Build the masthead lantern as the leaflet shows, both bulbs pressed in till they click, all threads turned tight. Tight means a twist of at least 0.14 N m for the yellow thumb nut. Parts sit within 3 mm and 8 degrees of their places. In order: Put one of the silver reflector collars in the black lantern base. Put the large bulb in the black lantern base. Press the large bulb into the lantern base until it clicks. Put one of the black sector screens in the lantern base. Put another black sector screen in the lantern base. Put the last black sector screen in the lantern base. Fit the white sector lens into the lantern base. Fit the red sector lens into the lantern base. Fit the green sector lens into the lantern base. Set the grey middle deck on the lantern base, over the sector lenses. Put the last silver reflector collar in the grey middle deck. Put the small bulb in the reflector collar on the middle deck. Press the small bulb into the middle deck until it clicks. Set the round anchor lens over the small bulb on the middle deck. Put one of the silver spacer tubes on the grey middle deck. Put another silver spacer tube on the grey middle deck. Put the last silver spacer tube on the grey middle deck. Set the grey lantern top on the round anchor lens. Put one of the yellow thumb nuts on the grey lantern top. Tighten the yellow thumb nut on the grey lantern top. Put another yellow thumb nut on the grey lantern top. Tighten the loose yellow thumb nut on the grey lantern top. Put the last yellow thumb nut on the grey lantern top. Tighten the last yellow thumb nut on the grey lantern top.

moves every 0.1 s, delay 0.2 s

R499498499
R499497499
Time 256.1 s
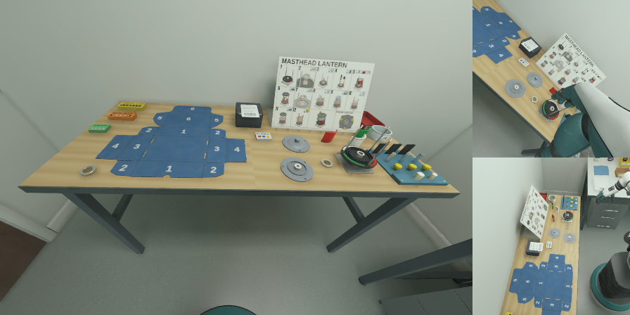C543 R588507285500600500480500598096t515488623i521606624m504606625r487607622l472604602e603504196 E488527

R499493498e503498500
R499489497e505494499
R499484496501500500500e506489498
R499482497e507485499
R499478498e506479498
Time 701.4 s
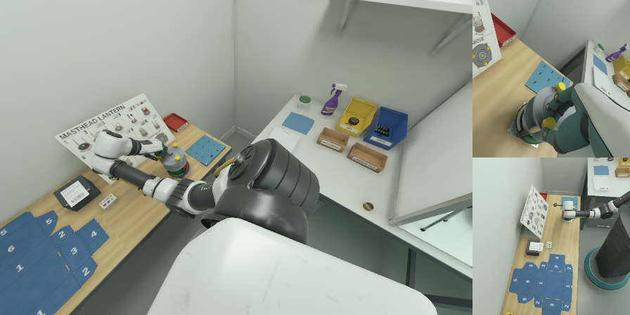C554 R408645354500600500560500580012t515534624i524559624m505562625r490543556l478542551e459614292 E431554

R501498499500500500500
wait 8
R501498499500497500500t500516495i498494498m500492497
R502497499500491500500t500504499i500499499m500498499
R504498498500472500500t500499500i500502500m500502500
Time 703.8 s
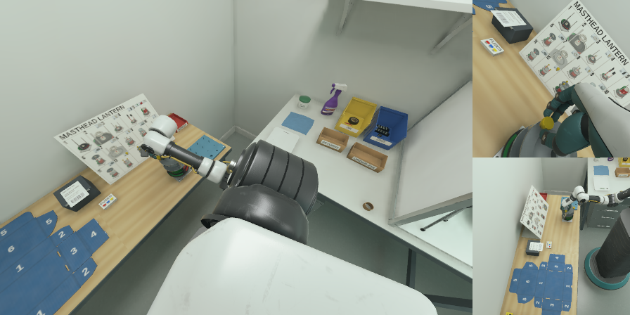C554 R408646355501600501403501524019t516530624i524564625m506563625r490541564l479539558e497622313 E431554

R498497498499441501500
R499496497499441501500
R500497496500441500500
R501497496500454500500
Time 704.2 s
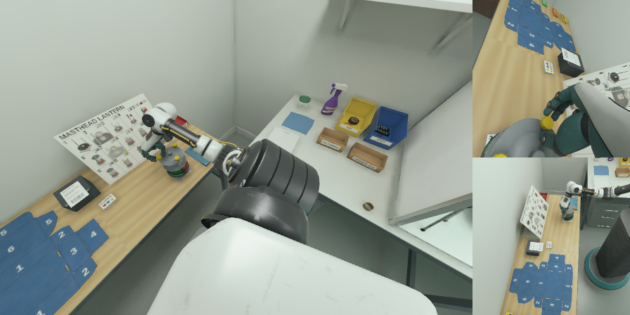C554 R407646355501600501415501447024t515528624i524566626m506566625r490540566l479539559e489612325 E431554

R501497497499475500500
hold
hold
hold
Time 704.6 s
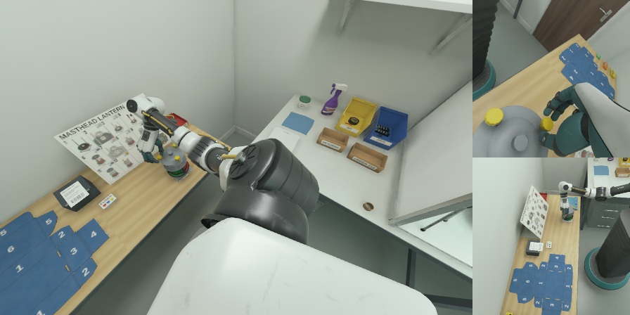C554 R408646354500600500462500408024t515527624i524566626m506566625r490540566l479539559e472603325 E431554

hold
R500498498
R500498498501502500500t500505500i500494500m500495500
R500498498501504500500
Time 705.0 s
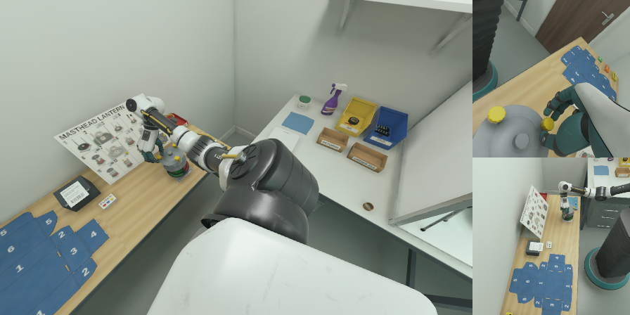C554 R408645354500600500463500407024t515527624i524566626m506566625r490540566l479539559e471602325 E431554

R502498498500516500500t500501500i500498500m500500499
R503498497500535500500t501512496i499495498m500497498r500500499l500500499
R503499497500550500500t503524491i498490496m499492496r500500497l500500497
R502498496500556501500t505535484i497484493m499485493l501500497
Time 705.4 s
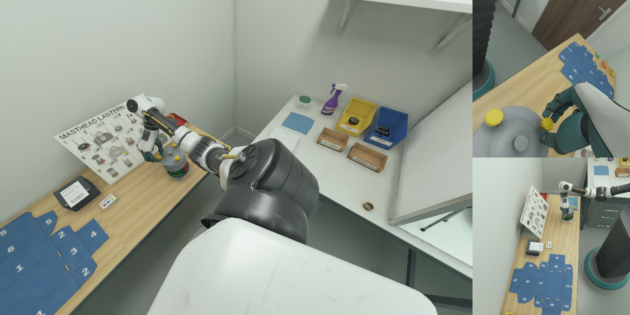C554 R408645354500600500455501411018t514529625i524562626m506562625r490540566l479539559e474604325 E431554

R500497496500558501500t509543476i496478490m499481490r500500497
R499497495500558501500m499480490r500500497l501501498
R498497496501558501500i497477490m500479490l500500498
R497497497501557501500t510539479i498479490m499480490r500500497l500500498
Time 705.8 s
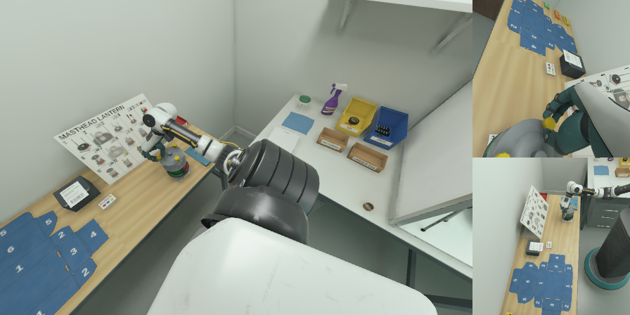C554 R408646354501600500407501463012t511534623i523560625m505561624r490540563l479539557e494614323 E431554

R498497498501557501500t510534484i500483493m500484493l500500498
R498497499501557500500t507528489i502485495m504490496r500501497l500501498
R497497499500558500500t506524491i501488496m504492496l500501498
R497498498500559500500t505518494i499491497m500493497r500501498l500501498
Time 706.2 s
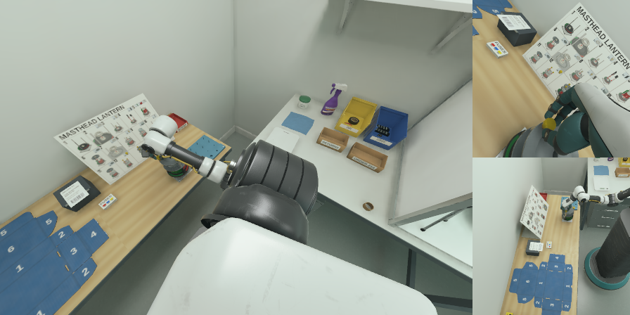C554 R407645354500600500408500539012t513533623i521561625m502559624r490540560l479539554e495624309 E431554

R497498498501561500500t504513496i499494498m500495498r500501498
R497498499501562499500t504510497i499496498m500496498l500501499
R497498499501561499500i499494498r499501499
R498498499501561500500t505515495i498492497m500493497r499501499
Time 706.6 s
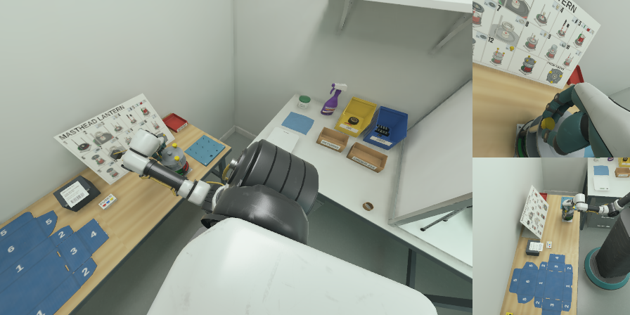C554 R407645354500600499464500593013t513532624i524560625m506561624r490542557l478541551e480626292 E431554

R500497499501560500500t506524491i498487496m500488495r500501500
R501497499500543500500t508534485i497482493m500483492
R500497499500521499500t508535484
Rt507532485i496484493m499484492
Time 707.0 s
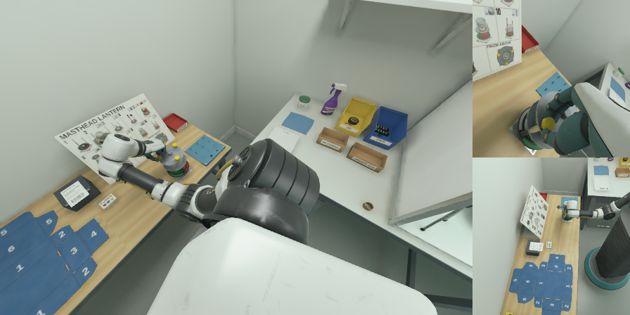C554 R407646355499600500544500590013t513533623i524560625m506561624r490543556l478542551e463618291 E431554

Rt507529488i496487495m498486494r499500499
Rt507523491i497490496m497489495
R500497499500499500500t504513496i499494498m499494497
R500497498500496500500t500502499i500498499m501499499r501500500
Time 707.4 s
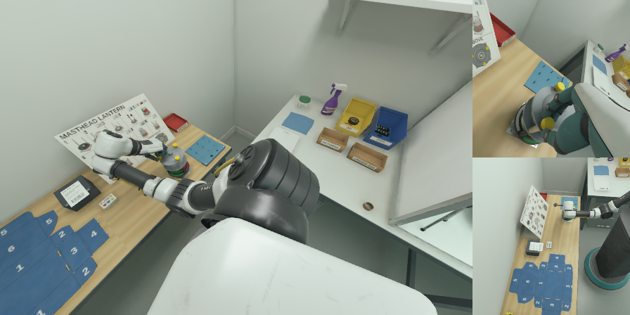C554 R408646355500600500560500580013t513533624i524560625m508561624r490543556l478542551e459614292 E431554

R501498499500487500500t499498500i500501500m501502500
R501498499500469500500t499497500i500503500m501503500
R502498499500454500500t500497500i500503500m501503500
R503498499500447500500
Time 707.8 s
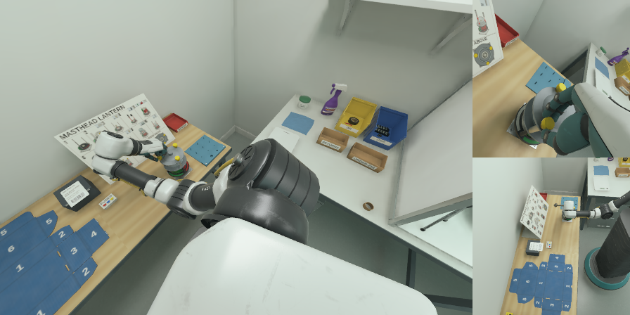C554 R408645354500600500554500584016t513531624i524561625m507563624r490543556l478542551e461616291 E431554

R503498499501446500500r500500501l500500501
R501498500501446500500t501499500i500501500m499500500r499499502l500499504
R500499500500446500500m499500501r499498506l500499503
R499498500500446500500t502500501i499501500m499500501r500499504l501498505
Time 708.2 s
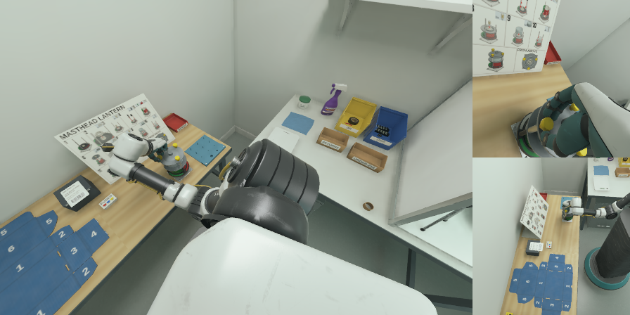C554 R408645355500600500490500600022t513528624i524564625m508565624r491543556l478542551e475624290 E431554

R499499499500445500500l500500503
R499499499500446500500t501500500m499500500r500500502l500500503
R500499499499446500500l500500502
R500498499499446500500r500500502
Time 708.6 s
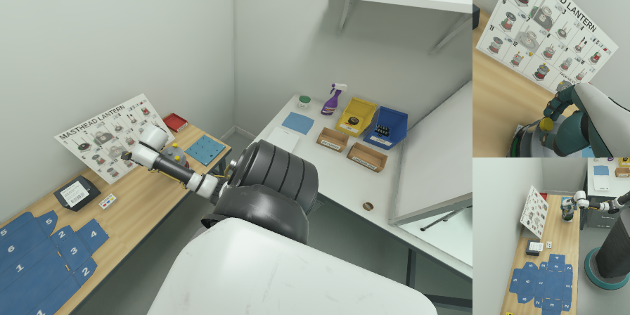C554 R408645355501600501425500566023t515528625i524565625m507566625r490541561l478540556e490626301 E431554

R499498499499446500500r500500502
R499498500499446500500r500500502l501500501
R499498500499446500500r500500502
R499498499499446500500
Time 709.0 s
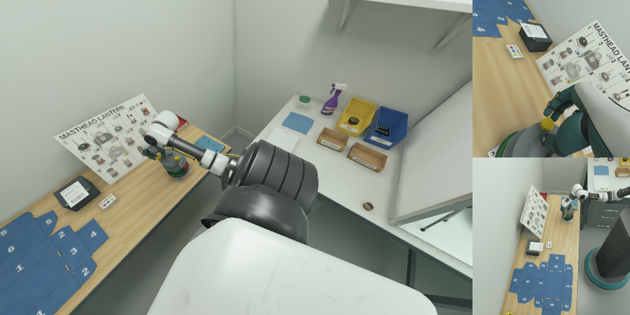C554 R407645355500600501400501498023t515528624i524565625m506566625r490541564l478540558e497619318 E431554

R499498498499445500500r500499501l500499501
R501498497499446500500
R502497497500453500500
R502497497500473500500
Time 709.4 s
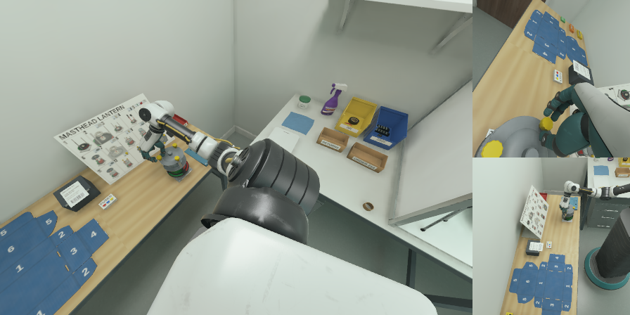C554 R407646355500600501428501431023t515528624i524565625m506566625r490541566l479539559e484609325 E431554

R502497498500490499500
hold
R501498499500500500500
hold
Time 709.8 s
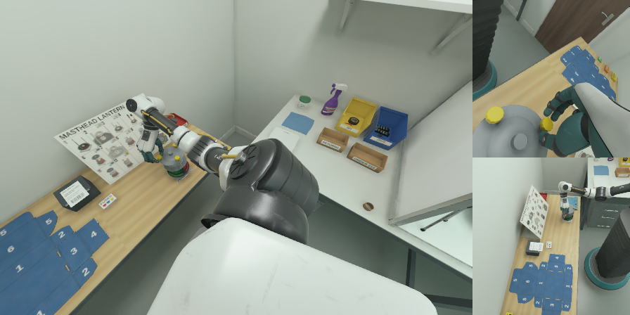C554 R408645354500600500463500407023t515527624i524565625m506566625r490540566l479539560e472603325 E431554

Rt500503500i500497500m500497500
R500498498501502500500t500504500i500495500m500495500
R501498498501506500500t500504500
R502499498500522500500t501509498i500497499m500497499r500500499l500500499
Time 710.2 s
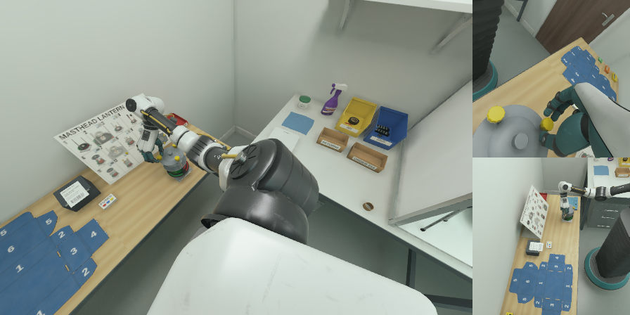C554 R407645354500600500463500407022t515528624i524565625m506565625r490540566l479539560e471602325 E431554

R503499498500540500500t503527489i498489495m499490494r500500498l501500498
R503499497500551500500t506542478i497481491m499483490r500500497l501500497
R502498496500553501500t508541478i497480491m499482490r500500497
R500498495500554501500t509542476i496479490m499480489r500500497l501500497
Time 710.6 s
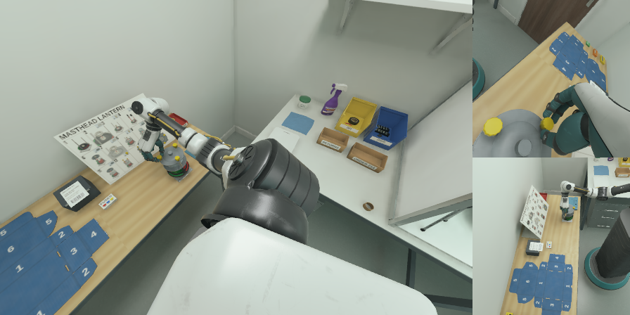C554 R408646354501600501439501421014t514532624i524561625m506560624r490540565l479539559e481607326 E431554

R499497495500554501500t510539478i495480491m500482490r500500497
R498497495500555501500t511535482i497483493m500485492r500500497l501500498
R498498495500555501500t511531485i501484494m499487494r500500497l500500498
R498497496500554501500t511528488i501486495m499489495l500500498
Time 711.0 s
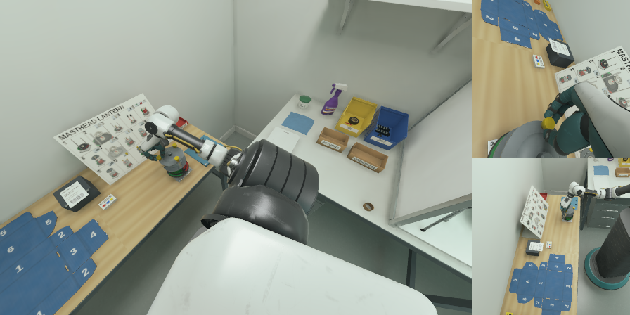C554 R408646354500600500402501482012t510534623i520562624m506560624r490540561l480539555e497616320 E431554

R498497496500554500500t510524490m501491495r500501498l500501498
R497498497500555500500t510521492i498488496m500492496
R496498497501555500500t509518493i498489496r499501499l500501499
R496497497501555500500m500493497r499501499l500501499
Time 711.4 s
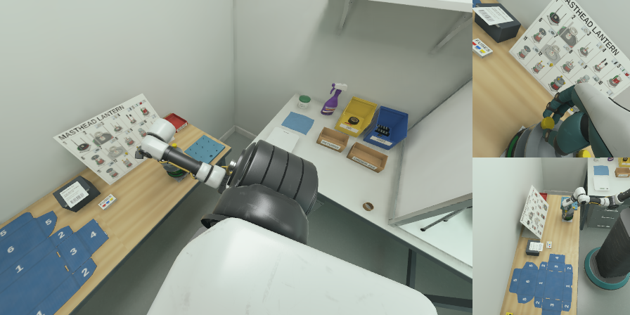C554 R407646354500600500416500554012t511534623i524561625m505560624r491540558l479539553e493625304 E431554

R496497498500555500500t510521492m500492496
R496497499500555500500t510527489i497485495m500489495r500501499l500501499
R496497499500554499500t510531486i497483493m500487493r500501499
R497497499501554499500t511533484i497481492m500485493r500502499l500501499
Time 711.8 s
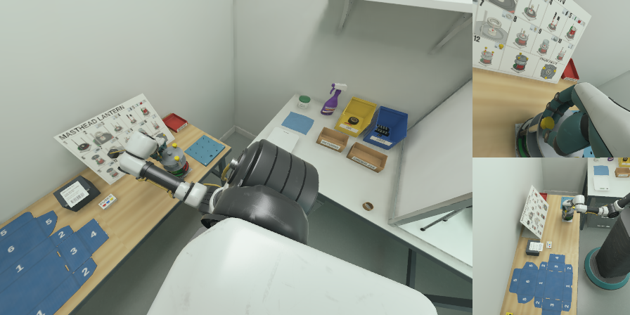C554 R407646354500600500475500597013t512533623i524561625m506560624r490541557l479541552e477625291 E431554

R498497499501554500500t511532485
R498497499501538500500t511531486i496481493m499485494
Rt510529487i496483493m499487494
Rt510527489i496485495m499489495
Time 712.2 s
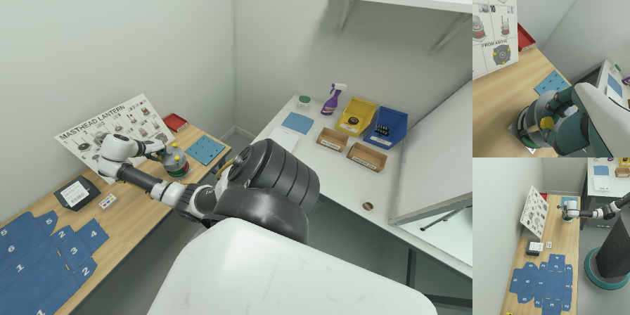C554 R408646354500600500547500588012t513533623i525561624m507559624r490543556l478542551e462617291 E431554

R498497500t509522492i497487496m499492496
R498497500500500500500t508518494i497489496m499493497
R500499499t507517495i497489497m500494498
Rm500495498
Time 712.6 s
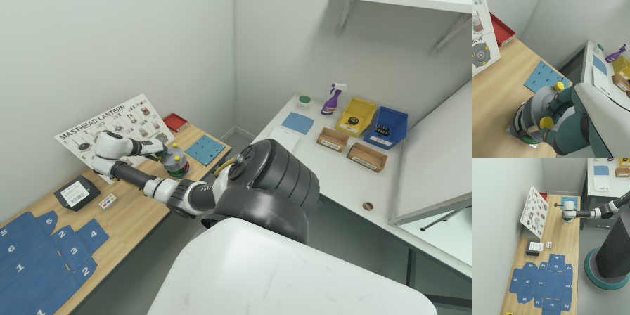C554 R408646354500600500560500580012t515533623i524562625m506559624r490543556l478542551e459615292 E431554

Ri498489496
Rt505518494
R499499500500499500500t503513496i499492497m500497498
R498498500500497500500t501504499i499498500m500499500
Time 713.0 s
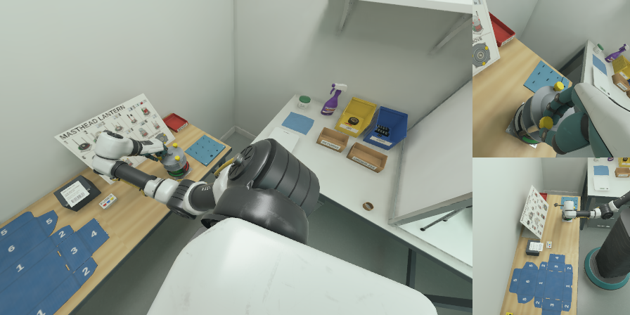C554 R408646354500600501560500580013t517532624i523562626m506558624r490543556l478542551e460615292 E431554

R498498500500490500500t500499500i500501500m500501500
R499498500500470500500t500497500i500503500m500503500
R501499500500451500500t501496500i500504500m500504500
R502498500500441499500
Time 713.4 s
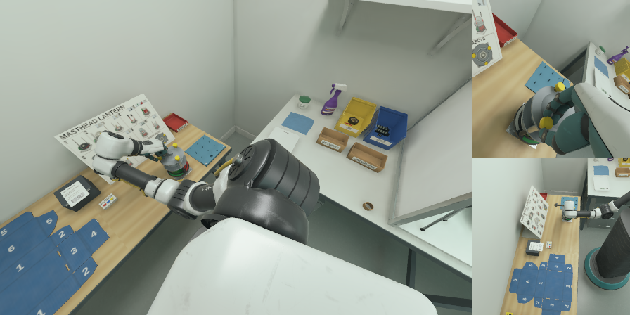C554 R408645354500600500556500583015t516531624i523563626m506559624r490543556l478542551e460616292 E431554

R502497500501439499500t500499500
R501497500501439500500t499500500i500499500m500502500r500498504l500499503
R500498500500440500500i500499500m501502501r500499504
R499498499500441500500t498500500m501502501r500498507l501498506
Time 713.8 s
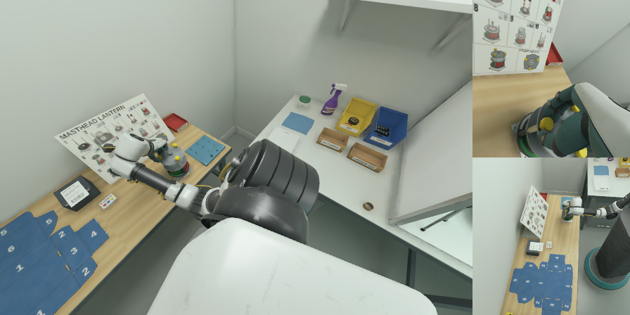C554 R408646355500600500486500599023t517527624i523567626m506563624r490543556l478542551e476625291 E431554

R499499499500442500500l500499503
R499499499499442500500m500501500r500500503l500500503
R499498499499442500500r500500502l500500502
R499498499499442500500r500500502
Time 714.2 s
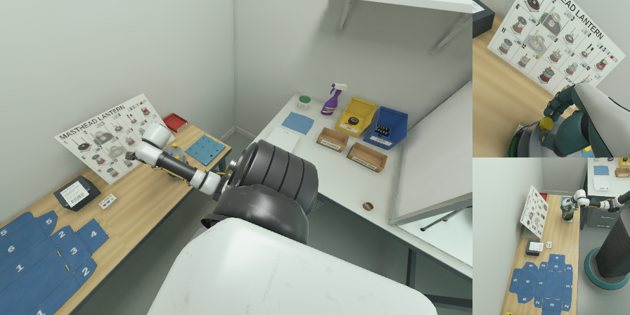C554 R408646355501600501418500557023t515527624i523566626m507565625r490540563l478540556e492625304 E431554

R499498499499442500500
R499498499499442500500r500500501l501500501
R499498499499442500500
R499498498499443500500
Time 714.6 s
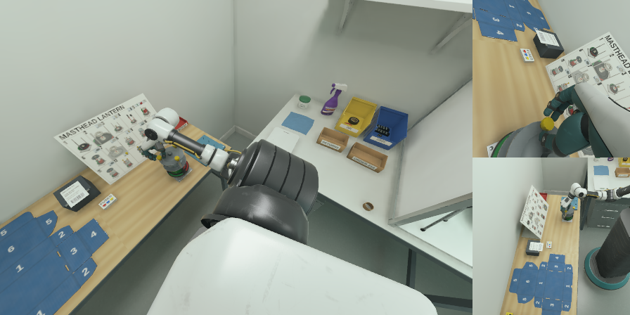C554 R407646355501600501402501481024t515527624i523566626m506565625r490541565l478540558e496616321 E431554

R501498497499443500500l500499501
R502497497499456500500
R502497497500477500500
hold
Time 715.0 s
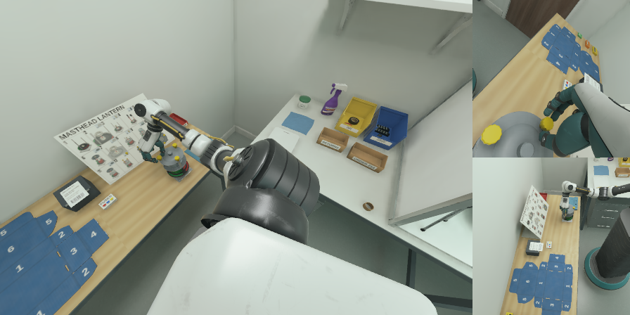C554 R407646354500600501444501417024t515527624i523566626m506565625r490541566l479539559e478606325 E431554

Rt500501500
R501498499500500499500
hold
hold
